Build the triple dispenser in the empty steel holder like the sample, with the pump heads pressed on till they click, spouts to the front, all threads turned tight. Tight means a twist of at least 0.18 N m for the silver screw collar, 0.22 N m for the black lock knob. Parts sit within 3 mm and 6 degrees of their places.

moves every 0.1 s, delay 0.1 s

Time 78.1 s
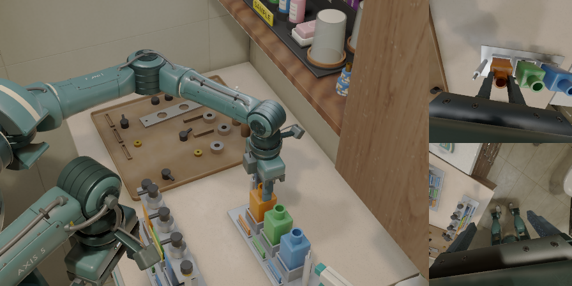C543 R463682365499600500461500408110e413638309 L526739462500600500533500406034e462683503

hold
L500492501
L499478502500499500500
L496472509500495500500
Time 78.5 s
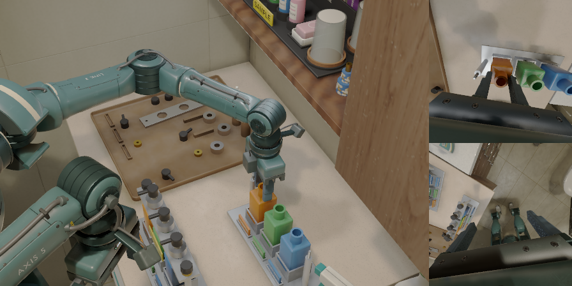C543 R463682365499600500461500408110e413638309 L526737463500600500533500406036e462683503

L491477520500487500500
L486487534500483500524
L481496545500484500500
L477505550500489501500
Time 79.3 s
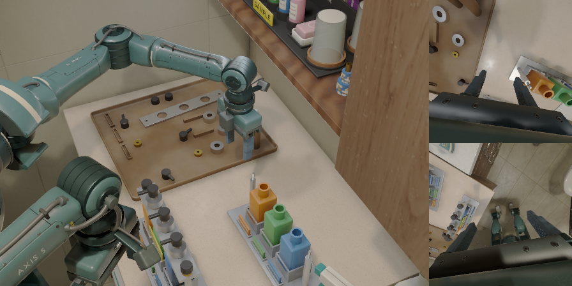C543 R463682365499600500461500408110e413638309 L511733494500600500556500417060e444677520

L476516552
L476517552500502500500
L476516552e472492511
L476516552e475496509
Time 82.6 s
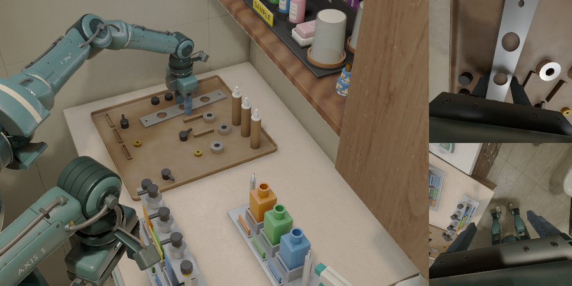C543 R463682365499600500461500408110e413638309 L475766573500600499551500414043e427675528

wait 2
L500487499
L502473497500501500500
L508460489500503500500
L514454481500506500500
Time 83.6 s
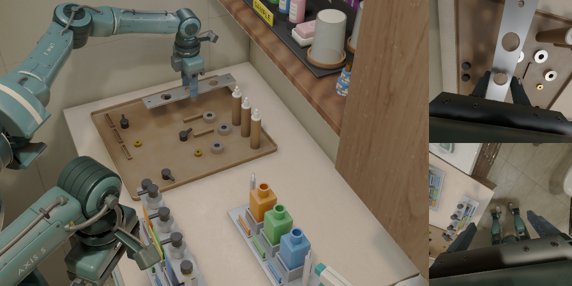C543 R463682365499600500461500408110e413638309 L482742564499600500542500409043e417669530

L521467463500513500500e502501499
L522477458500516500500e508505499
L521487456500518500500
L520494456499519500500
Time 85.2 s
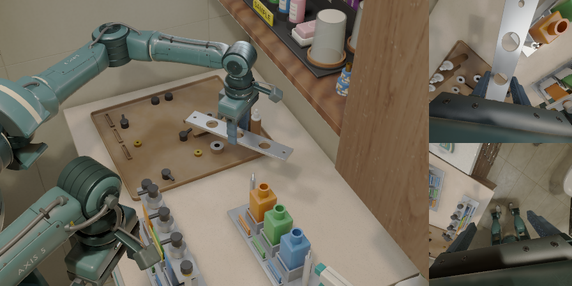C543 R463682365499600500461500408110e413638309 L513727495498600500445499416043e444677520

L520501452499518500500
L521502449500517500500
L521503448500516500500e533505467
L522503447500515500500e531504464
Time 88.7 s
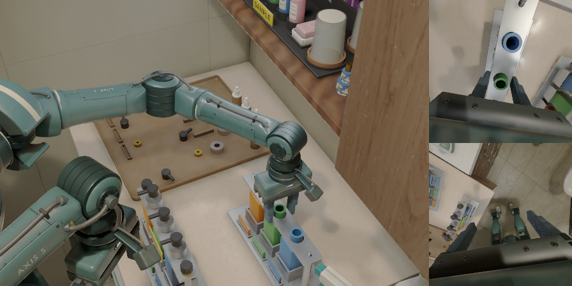C543 R463682365499600500461500408110e413638309 L534739446499600500409499458043e472686487

hold
L500501500500500500510
L500501500500500500509
hold
hold
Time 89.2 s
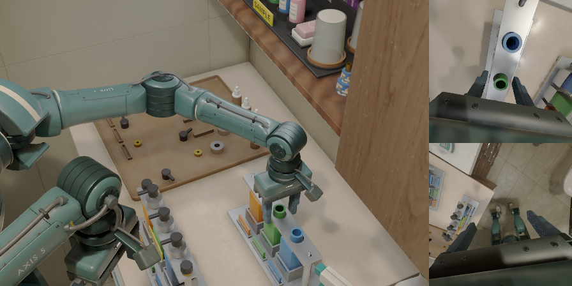C543 R463682365499600500461500408110e413638309 L534740446499600500409499458052e472686487

L499494502
L498483505499500500500
L493477515497499499500
L487481530495499498500
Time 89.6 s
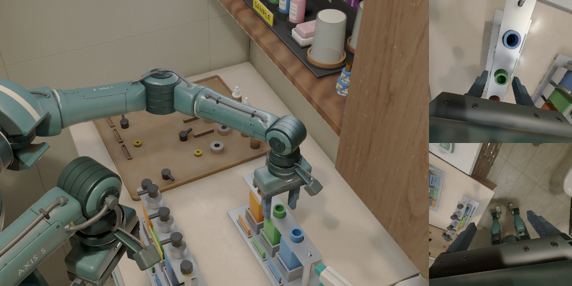C543 R463682364499600500461500408110e413638309 L533735448499600499409499458052e471685488

L482488543494498497484
L479494548494498497500
L477501546495499497500
L475507545496500498500
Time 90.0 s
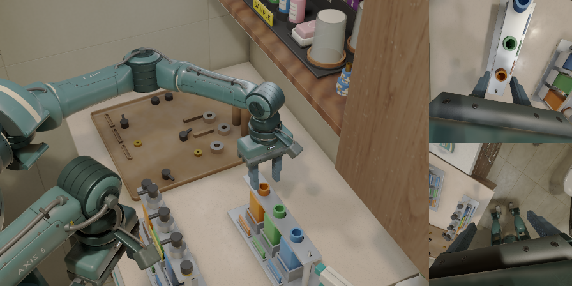C543 R463682365499600500461500408110e413638309 L525731465504600491411499455039e461683505

L474512544496501499500
L473516543497501499500
L473519541498501499500
L473520540
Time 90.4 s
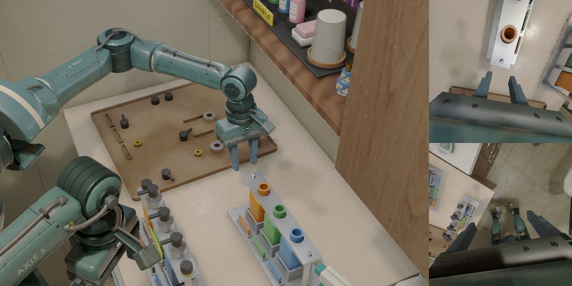C543 R463682365499600500461500408110e413638309 L514736483506599486410499456036e444679520

L472521540499502500500
L472521541498502500500
L473521541498502499500
L473521541e473488509
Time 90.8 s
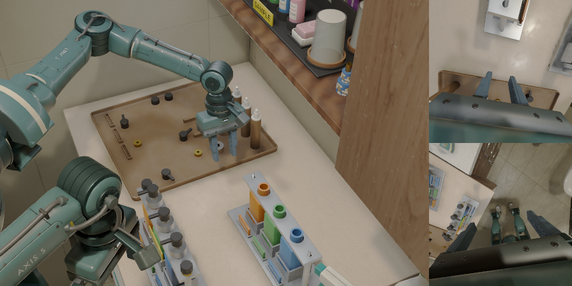C543 R463682365499600500461500408110e413638309 L503745500506598484409499458036e431672527

L472521540499501499500
L473520539498502499500
L476518535
L482514527
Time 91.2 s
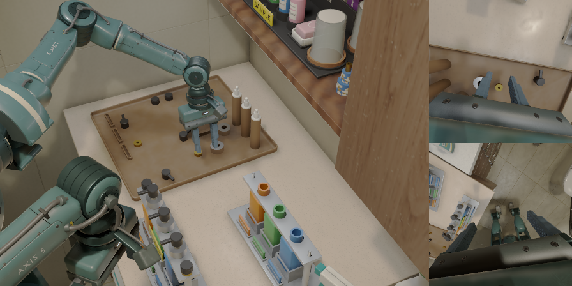C543 R463682365499600500461500408110e413638309 L492753516508598481408499460036e421667530

L487510518500501500500
L493505510
hold
L500500501
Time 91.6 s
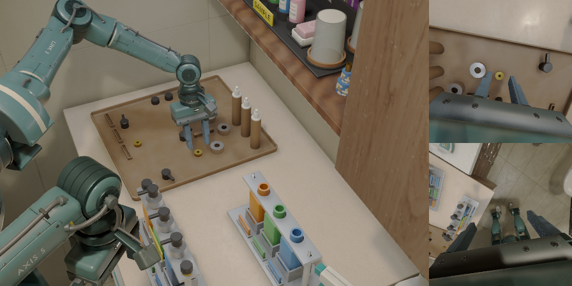C543 R463682365499600500461500408110e413638309 L487757523507598481408500461036e418666530

L500500500
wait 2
L500508500499500500500
L500515499
L500519499
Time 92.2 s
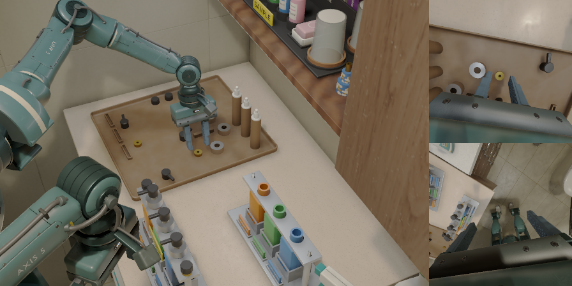C543 R463682364499600500461500408110e413638309 L487759523507598480408499461036e418666530

L500517500
L500513500
L500507500
hold
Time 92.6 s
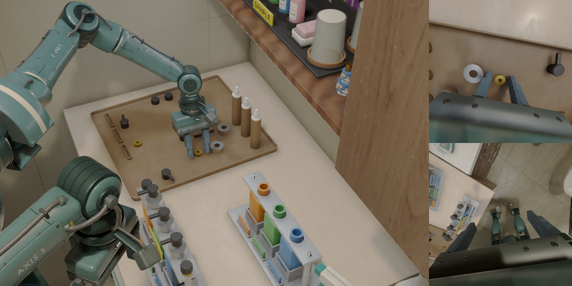C543 R463682365499600500461500408110e413638309 L487765523507598480408499461036e421668529

hold
L500500500500499500480
hold
L500500500500500500500
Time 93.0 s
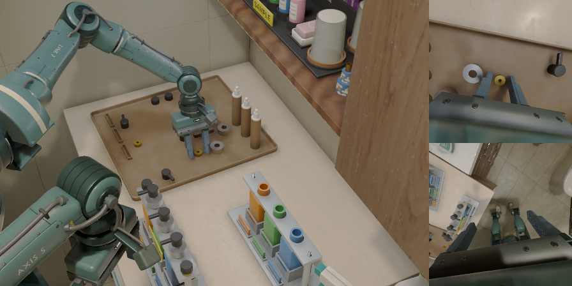C543 R463682365499600500461500408110e413638309 L487766523508598480408499460030e422668529

hold
hold
hold
L500500500500500500495
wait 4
L501486498
L504473493
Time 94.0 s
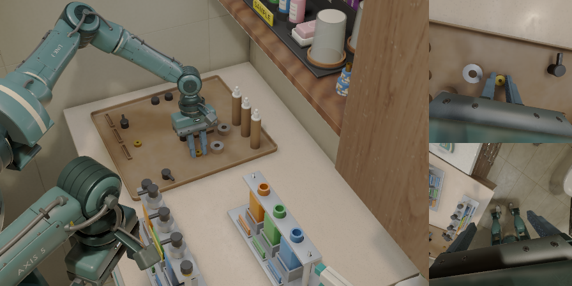C543 R463682365499600500461500408110e413638309 L487766523508598480408499461021e422668529

L513467480500499500500
L521469466500498500500
L526471458500497500500
L528473455
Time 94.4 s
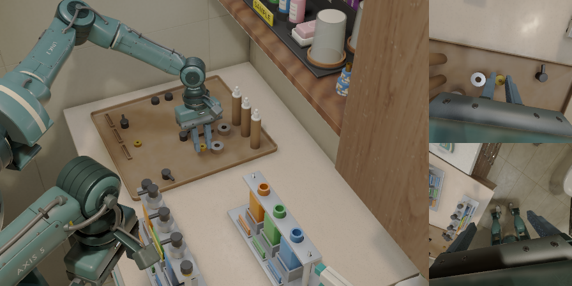C543 R463682365499600500461500408110e413638309 L492754515508598481409499459021e420667530

L528473455499498500500
L528474455499497500500
L528474455500497500500
L527474455500498500500
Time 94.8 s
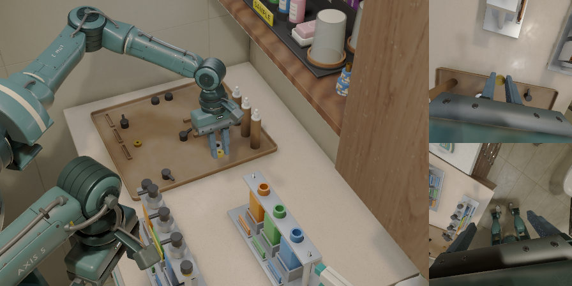C543 R463682365499600500461500408110e413638309 L503742497508598481410499456021e428671527

L527474455500498500500
L528476455
L528479453500503500500
L528483451500507500500
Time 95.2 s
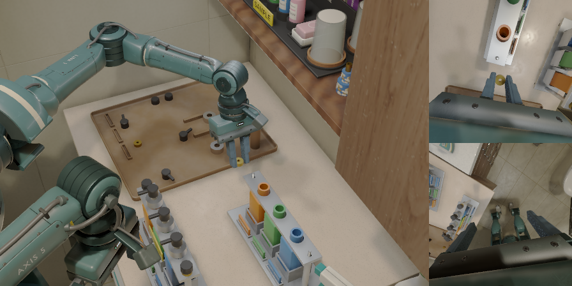C543 R463682365499600500461500408110e413638309 L514732478509598481411499454021e442678521

L527489450500510500500e540508466
L526493449500512500500
L527496448500510499500
L527500447500507499500
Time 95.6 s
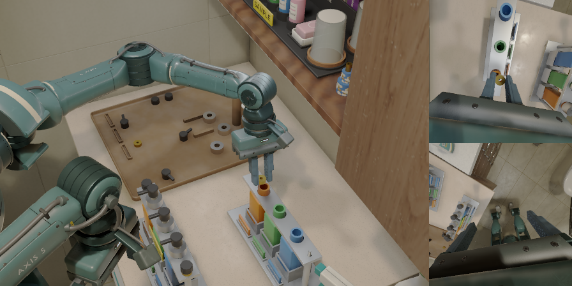C543 R463682365499600500461500408110e413638309 L526726458506598480406499466021e459682507

L527503449500502499500
L527506449500498500500
L527507450500494500500
L526508451500493499500
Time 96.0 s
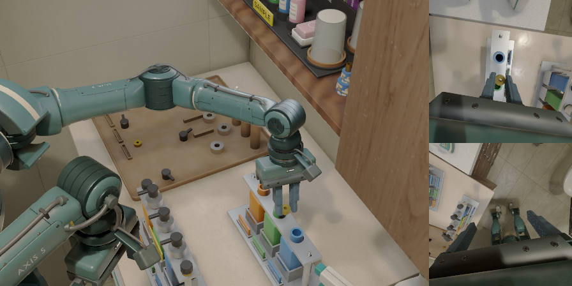C543 R463682365499600500461500408110e413638309 L537727436505598480405499470021e472684487

L522507460500494499500
L516506471500495499500
L509504484
L504504495
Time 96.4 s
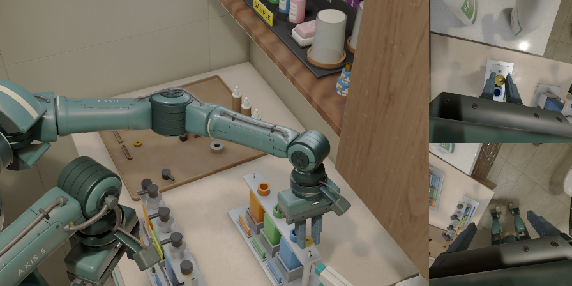C543 R463682364499600500461500408110e413638309 L546730419506598481407499462021e478684467

L501504501
L500505501
hold
hold
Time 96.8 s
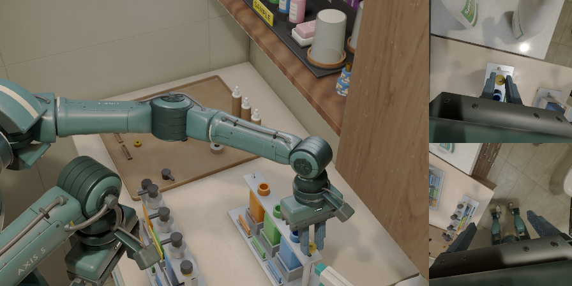C543 R463682365499600500461500408110e413638309 L547732418507598481408499461021e478684466

hold
L499501500
L499503499
L499505499
L500505500
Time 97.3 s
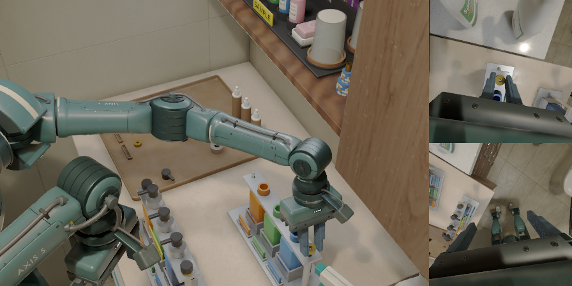C543 R463682365499600500461500408110e413638309 L547733418507598481408499462021e478685466

L500507500
L500509500
L500509500
L500506500
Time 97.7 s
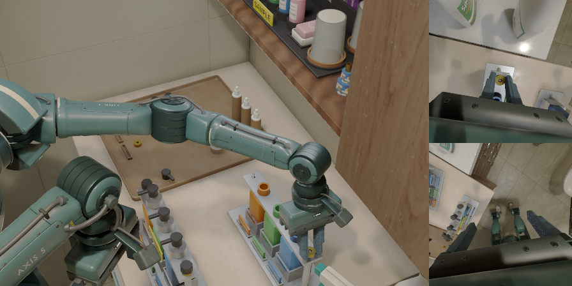C543 R463682365499600500461500408110e413638309 L547736417507598481408499461021e478686466

hold
hold
L500502500500500500510
L500502500500500500509
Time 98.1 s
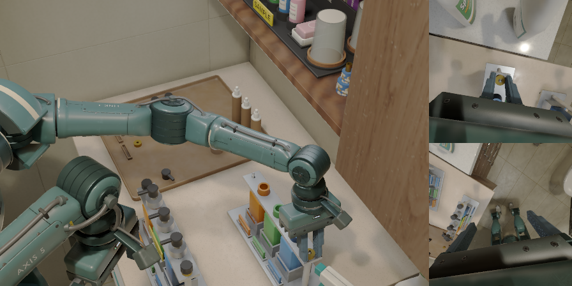C543 R463682365499600500461500408110e413638309 L547737417508598481408500461021e478687466

hold
hold
L499494501
L497483503500501501500
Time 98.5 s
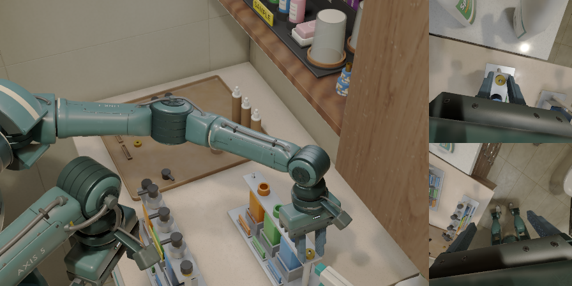C543 R463682364499600500461500408110e413638309 L547737417508598481408500461030e478687466

L489474512501502501500e498488519
L476475525503504501500e493491537
L467485536504502501506e486497550
L464497540503497502500e480502553
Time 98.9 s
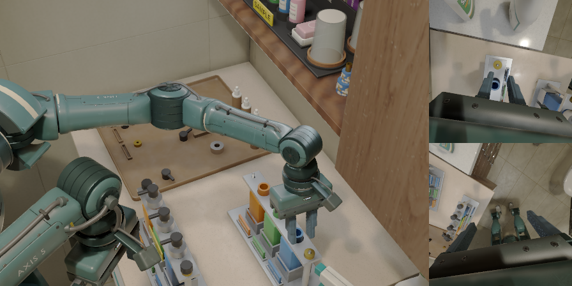C543 R463682364499600500461500408110e413638309 L542729422506598483407500464030e477684474

L463506542502492502500e476503553
L463510543502489502500e472503551
L463512543502487502500e470499547
L464513542502486501500
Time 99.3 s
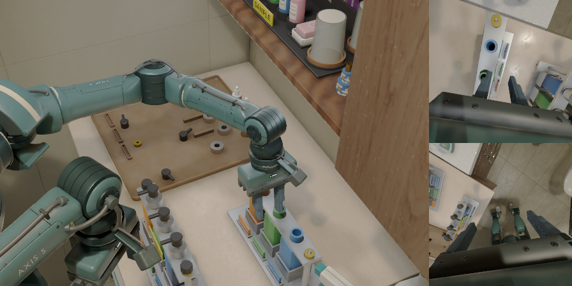C543 R463682365499600500461500408110e413638309 L525730441506599487411500454036e467684495

L464513542502485501500
L464512542501485502500
L464512542501486502500
L464513542501486502500
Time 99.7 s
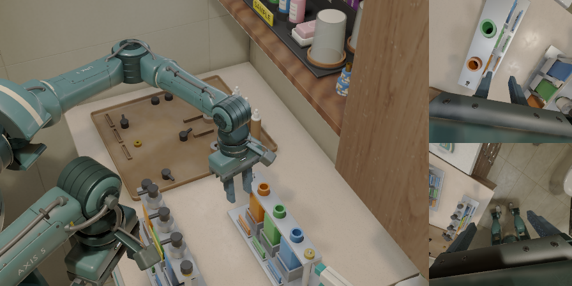C543 R463682365499600500461500408110e413638309 L510735459507599491423499436036e453682513

L464513542502486502500
L464512542502486502500
L465512541501486502500
L464512542501486502500
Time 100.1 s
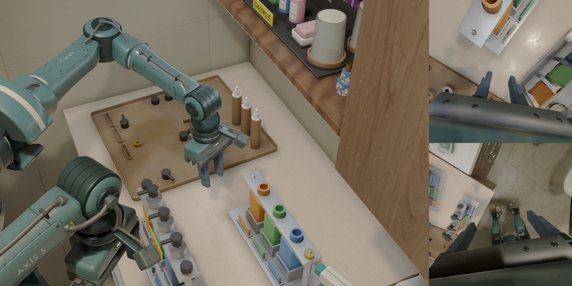C543 R463682365499600500461500408110e413638309 L495740476506600495437500422036e436675524

L464512541501486502500
L464512541501486502500e459479509
L464512541501487502500e460481506
L464512541501487502500e463482503
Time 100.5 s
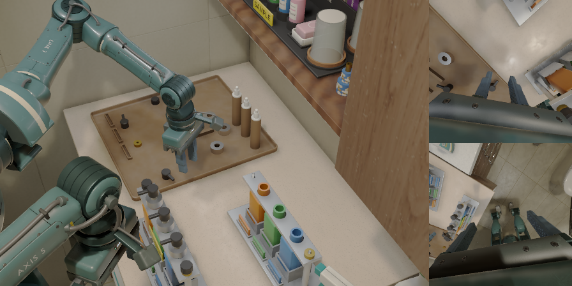C543 R463682364499600500461500408110e413638309 L480745493505600497455499411036e419665530

L464513541501486502500e467482500
L465512541501486502500e467483499
L464512540501486502500
L464512541500486502500
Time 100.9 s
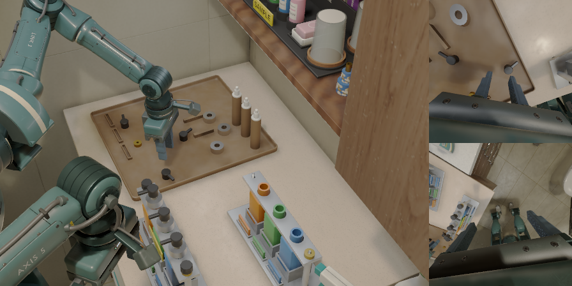C543 R463682365499600500461500408110e413638309 L467750508503600499471500404036e404658530

L464512541500486502500
L465512541500486502500
L469510536501488502500e481497497
L476508528501491501500
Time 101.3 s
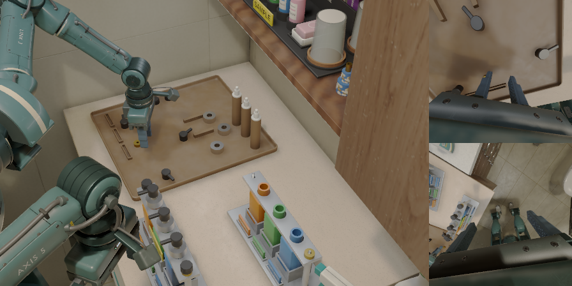C543 R463682365499600500461500408110e413638309 L451755527500600499493499400036e393653528

L484505517500494501500
L491503509
L497501504500499500500
hold
